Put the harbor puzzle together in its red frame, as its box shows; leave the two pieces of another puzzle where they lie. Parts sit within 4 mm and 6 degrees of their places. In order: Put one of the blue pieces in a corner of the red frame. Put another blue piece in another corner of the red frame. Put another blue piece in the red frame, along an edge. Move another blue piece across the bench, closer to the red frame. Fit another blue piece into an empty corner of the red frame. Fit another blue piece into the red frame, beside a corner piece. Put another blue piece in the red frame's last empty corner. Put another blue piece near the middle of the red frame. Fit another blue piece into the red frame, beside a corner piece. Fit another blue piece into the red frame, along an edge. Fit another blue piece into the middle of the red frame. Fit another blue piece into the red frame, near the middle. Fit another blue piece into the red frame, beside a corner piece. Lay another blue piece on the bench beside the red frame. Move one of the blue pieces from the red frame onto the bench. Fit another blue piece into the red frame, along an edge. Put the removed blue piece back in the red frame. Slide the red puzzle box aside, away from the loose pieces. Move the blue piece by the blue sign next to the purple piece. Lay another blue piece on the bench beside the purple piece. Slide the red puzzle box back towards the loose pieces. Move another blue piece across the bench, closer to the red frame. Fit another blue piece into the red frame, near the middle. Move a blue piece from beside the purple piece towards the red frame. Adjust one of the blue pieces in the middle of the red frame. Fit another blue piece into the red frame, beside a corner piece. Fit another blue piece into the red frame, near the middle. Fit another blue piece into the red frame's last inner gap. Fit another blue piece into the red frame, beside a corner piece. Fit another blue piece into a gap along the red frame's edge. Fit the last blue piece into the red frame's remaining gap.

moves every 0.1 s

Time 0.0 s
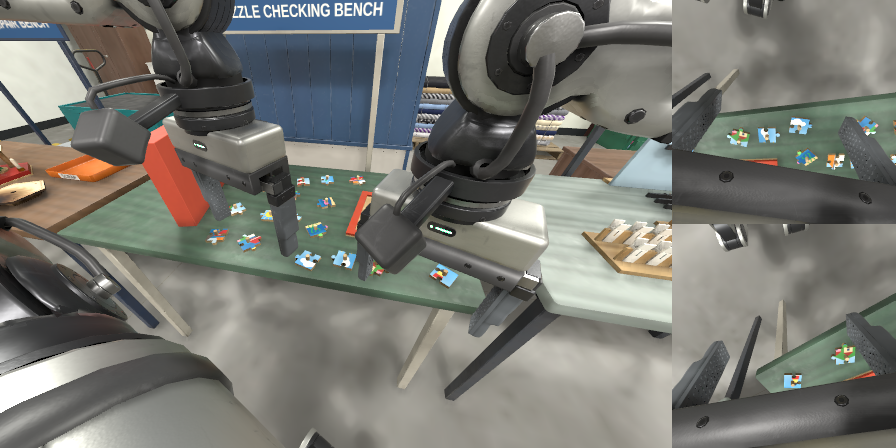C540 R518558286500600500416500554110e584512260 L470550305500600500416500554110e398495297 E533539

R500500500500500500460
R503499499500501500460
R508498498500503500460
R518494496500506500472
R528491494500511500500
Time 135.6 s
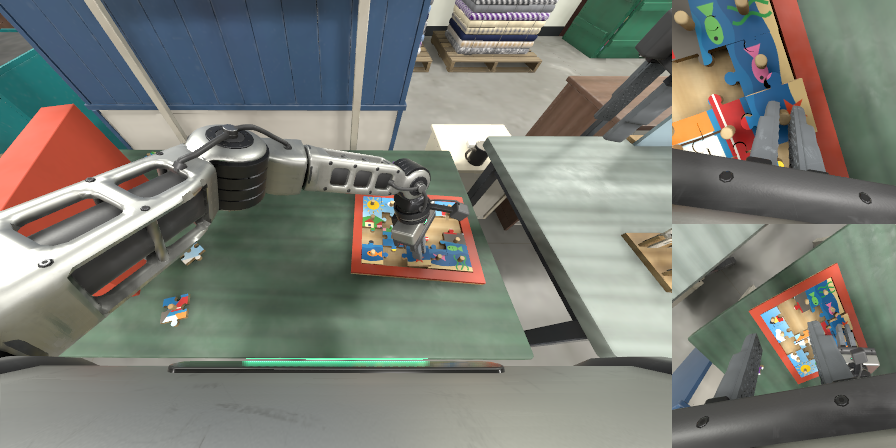C557 R596554325500600500465500406044e621524262 L547627309533591475442499419010e464552303 E500557

hold
L500494500
L500487499
L499480492
L498479483
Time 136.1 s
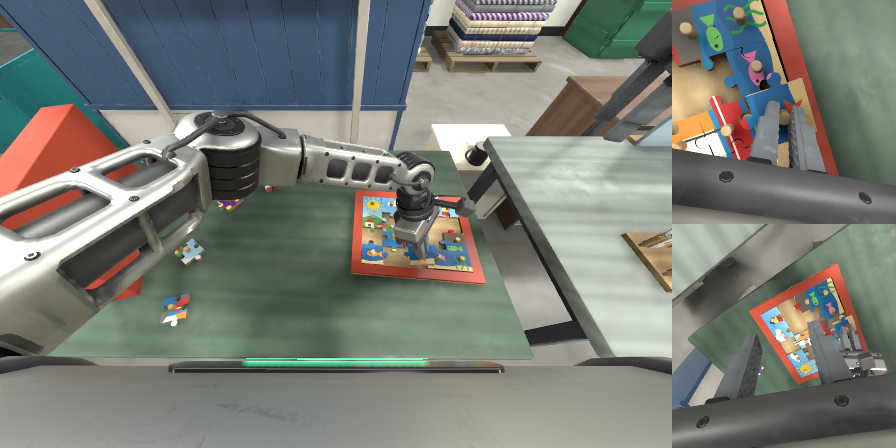C557 R596554325500600500465500406044e621524262 L547622308533591475442499419010e462549304 E500557

L496484468
L494492453e491483506
L493498445500500499500
L493502446
L495507458500500500500
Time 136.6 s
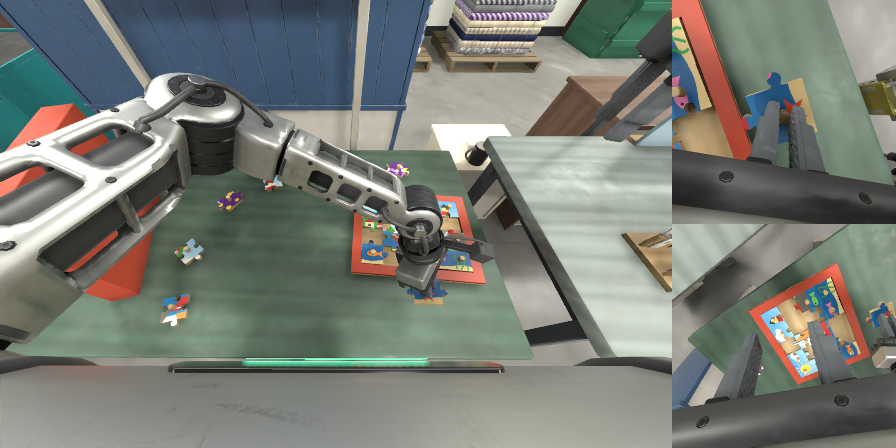C557 R596554325500600500465500406044e621524262 L544618284534591476442500419010e459541307 E500557

L497511473
L498513486
L499513495
L500509500
hold
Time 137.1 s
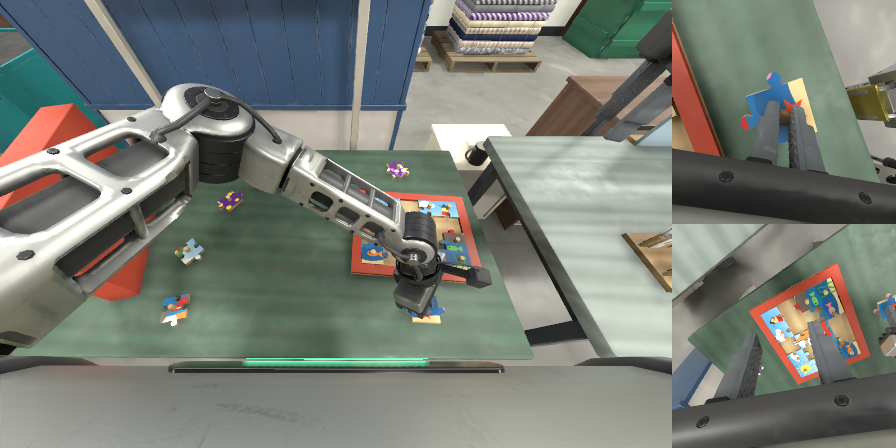C557 R596554325500600500465500406044e621524262 L543624277534591476442500419010e461543306 E500557

L500501500
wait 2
L500516500504500507500e513510494
L501529500508500514500e524520487
L501524500507499511500e520520488
L501512501e505514494
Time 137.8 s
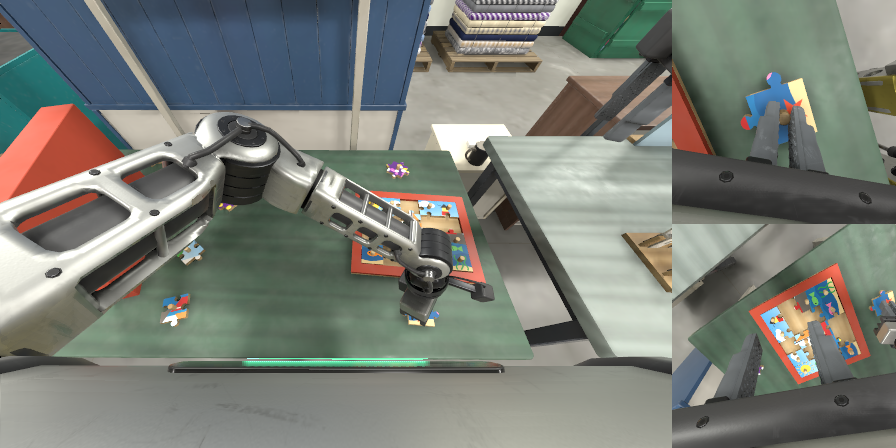C557 R596554325500600500465500406044e621524262 L543632277523596482442498419010e467550302 E500557

L499505501e497511498
L499503500e496509499
hold
hold
hold
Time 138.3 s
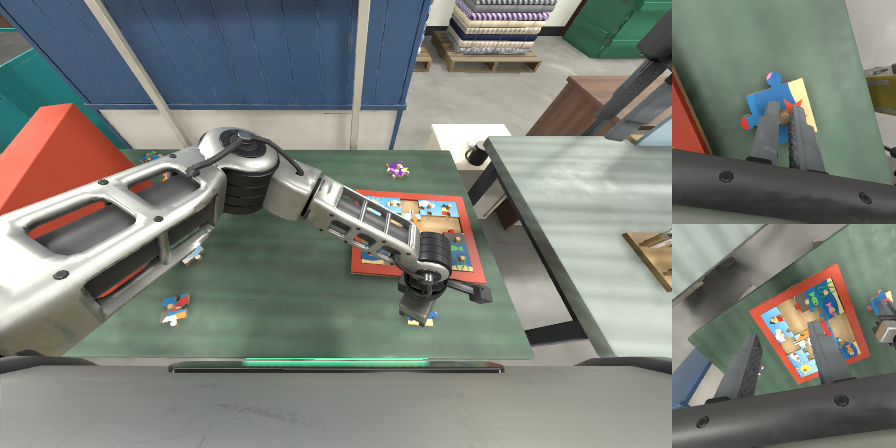C557 R596553325500600500465500406044e621524262 L543634277522596484443499418010e466553302 E500557

L500501500500501500517
hold
hold
hold
R498503499 L500497500
R495508498500499499500 L500492500
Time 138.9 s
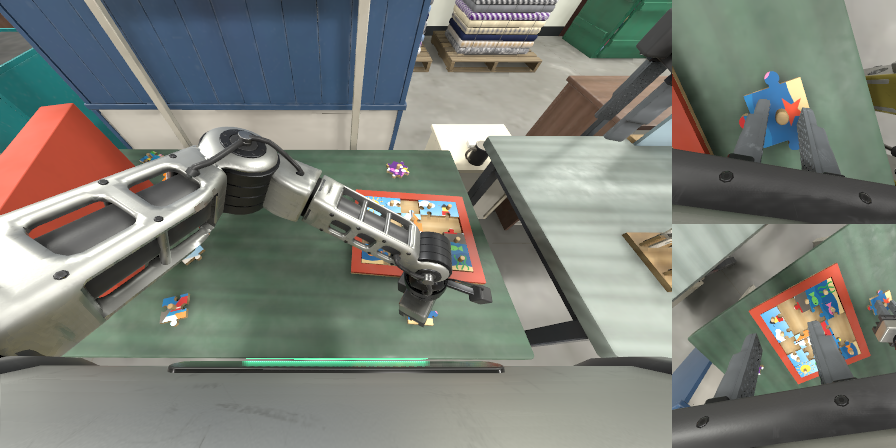C557 R596554325500600500465500406044e621524262 L543633277522596484442499418027e466553302 E500557

R489517495500497498500 L499482500500500500517
R482527492499495497500 L496471501
R475537489498493495500 L490465503500500501500
R469546487497490492500e497507508 L482465506
R465551486497488490500e494508515 L471468510501500501500
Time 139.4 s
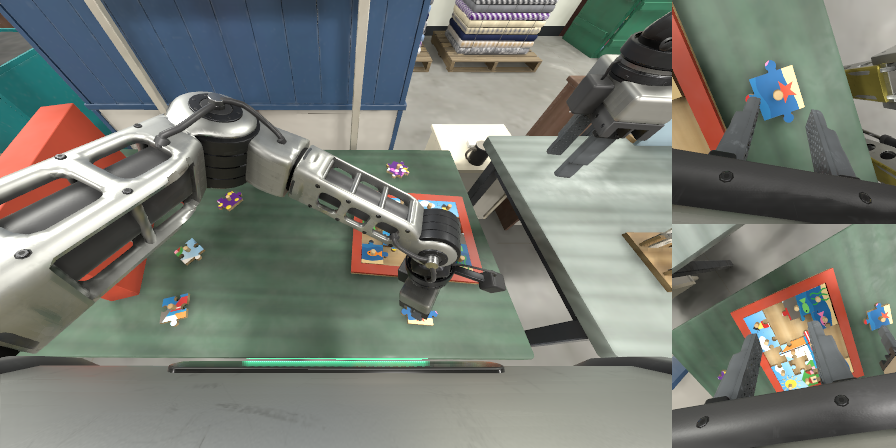C557 R585570320509600498475500403044e621528263 L538619278521596484442499418044e461544306 E500557

R465553486498486489500e491510521 L460471514501500502500
R467553487499485488500e487513526 L452472516501500502500
R468554487499485488500e482517531 L448472518501500502500
R468554487500486489500e479521532 L446472518501500503500
R469555487500487490500e474524533 L446472518502500503500
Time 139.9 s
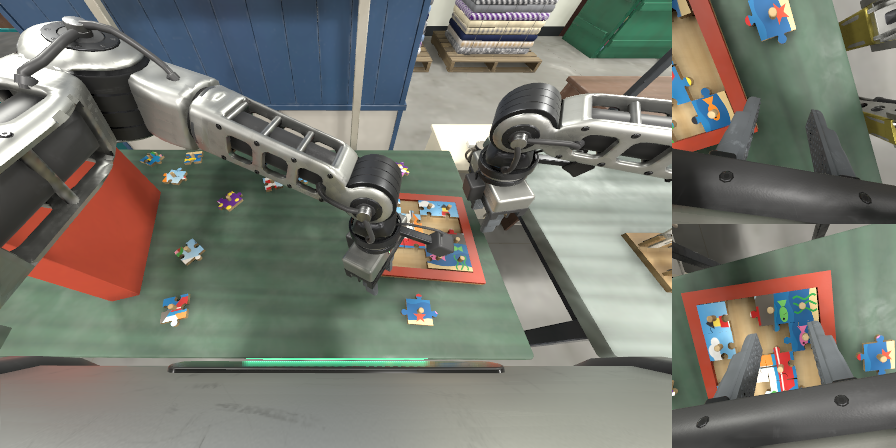C557 R567599313530595501501500400044e613536278 L514604287518597487443499418044e436530310 E500557

R472551489500489492500 L446472518502500503500
R477545491501491494500 L446471518502500504500
R484535494501494496500 L446471518501500504500
R492524496 L446472518501500504500
R497513499500499499500 L445473518502500503500
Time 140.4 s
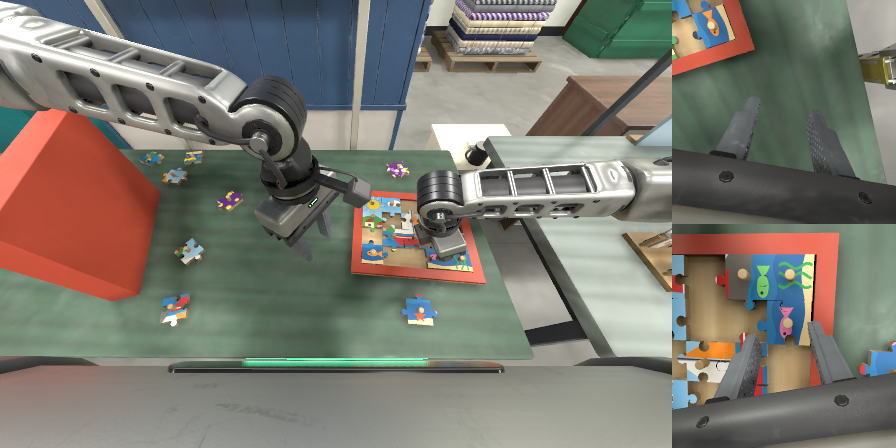C557 R557620309540592506515500401044e601547288 L485588297513599490443499418044e407519302 E500557

R500505500 L445473518502501503500
R500501500 L444474519502501504500e457489465
L444476520502500504500e462492464
L443478520502500504500e465497463
L442480520501500503500e470501464
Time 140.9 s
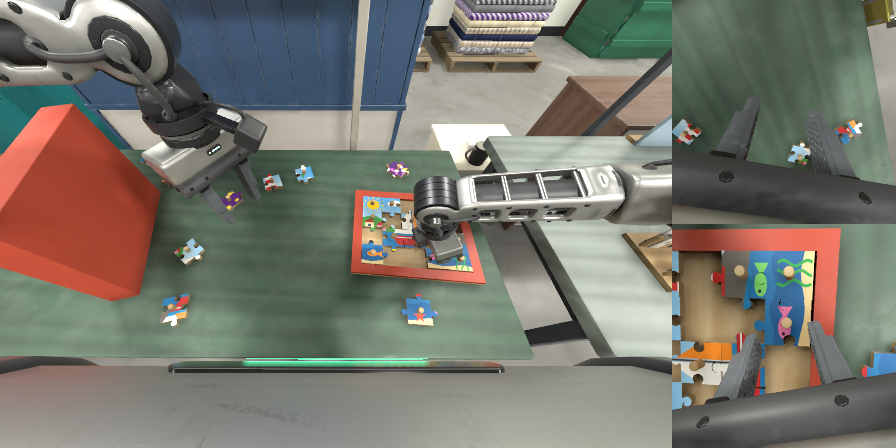C557 R557622309540591506516500401044e601548288 L459576305508599494443500418044e384515283 E500557

L442480520501500503500
L442480520502500504500
L443479520
L442479520502500503500
L442480520502500503500
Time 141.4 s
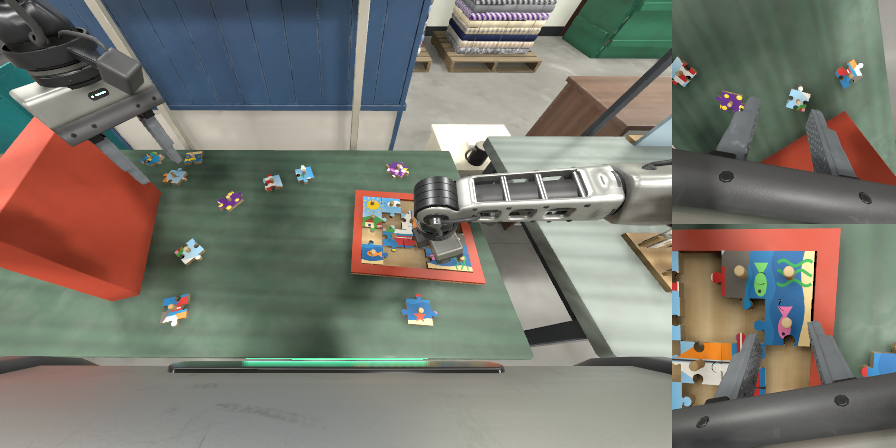C557 R557622309540591506516500401044e601548288 L429565316504600497442500418044e374518267 E500557

L442480520501500503500
L447481519501500502500
L454484516501500502500e499496495
L464488512
L476492508
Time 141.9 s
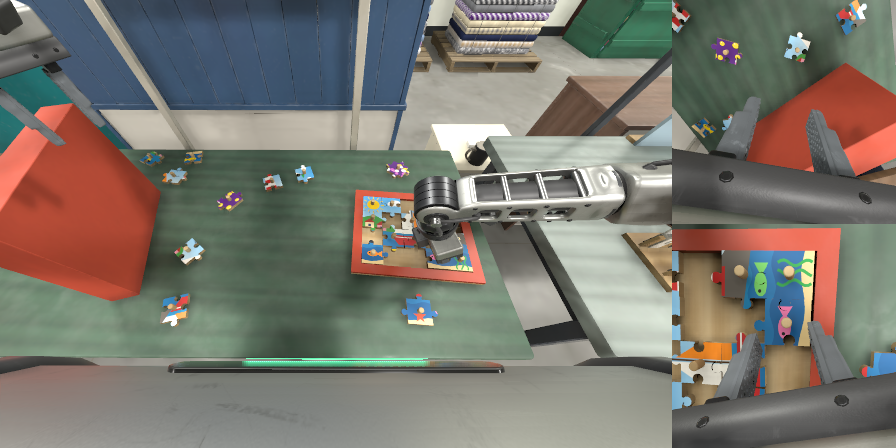C557 R557622309540591506516500401044e601548288 L400554325501600500442500418044e372518261 E500557

L487496505
hold
L499499501500500501500
L500500500
hold
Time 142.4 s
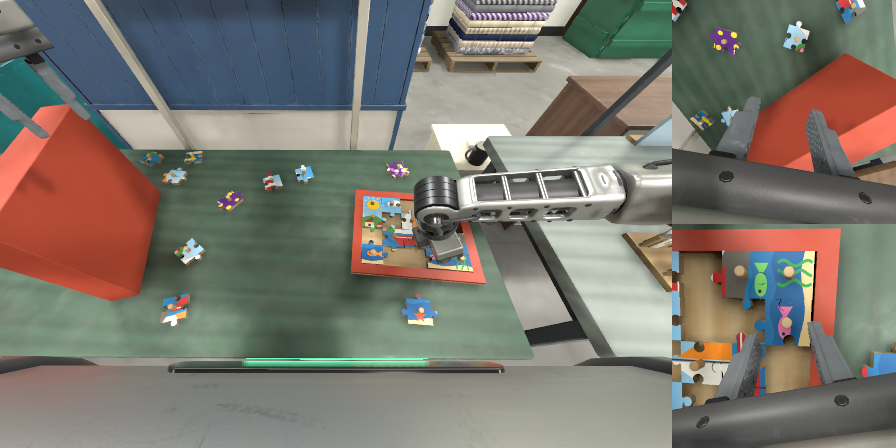C557 R557622309540591506516500401044e601548288 L397553326500600500442499418044e372518262 E500557

R501502500500500500489
R503506499
R505512499
R508519500
R508520500
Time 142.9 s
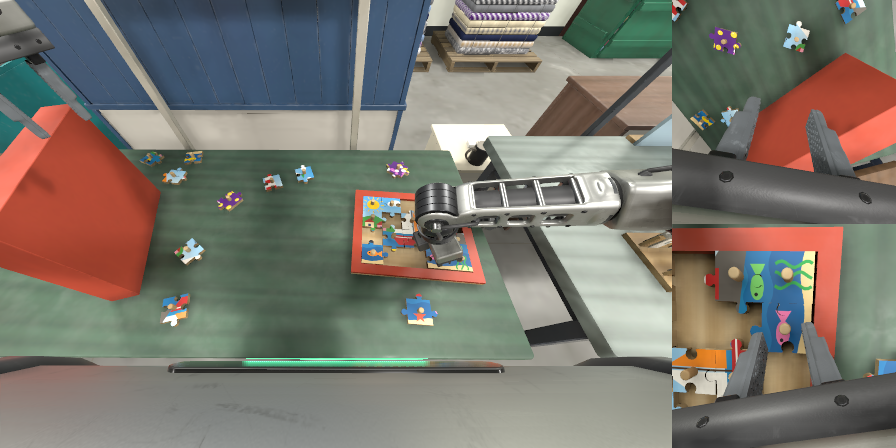C557 R558625309540591506516500401033e601550287 L397553326500600500442500418044e372518262 E500557

R506516500
R503510500
hold
hold
R500500500500500500489
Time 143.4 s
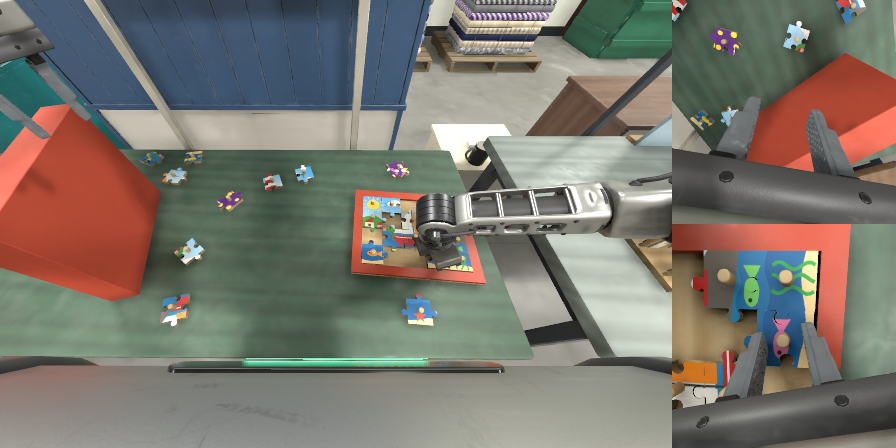C557 R560631309540591506516500401033e601552286 L397553326500600500442499418044e372518262 E500557

hold
hold
hold
R499499500500500500478
hold
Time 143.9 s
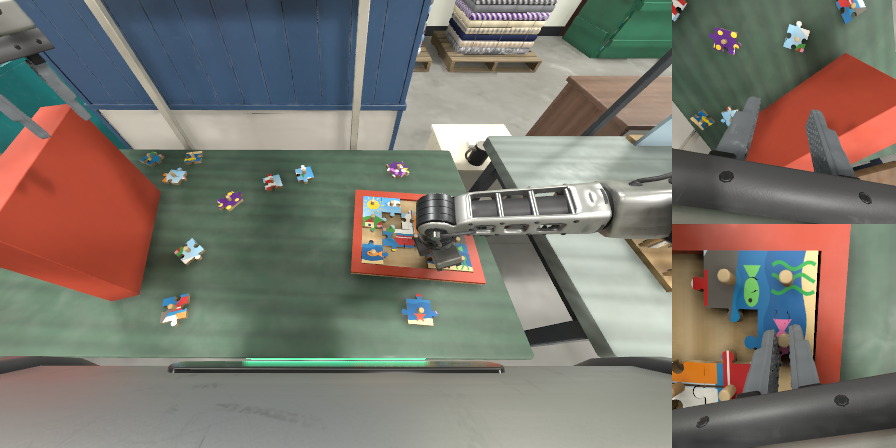C557 R560631309540591506516500401010e601552286 L397553326500600500442499418044e372518262 E500557

R500500501
hold
R500500500
R500497499
R500493500
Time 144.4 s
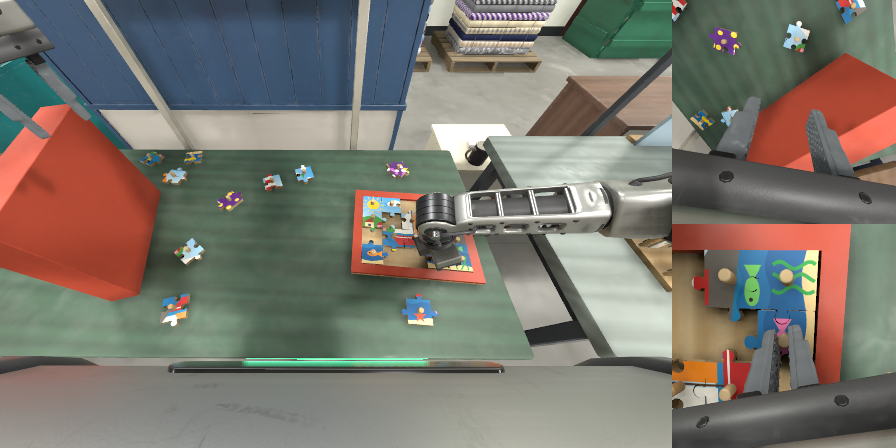C557 R560631309540591506516500401010e601552286 L397553326500600500442499418044e372518262 E500557

R500486500
R500481500
R500478500e504487501
R500479500
R500484500
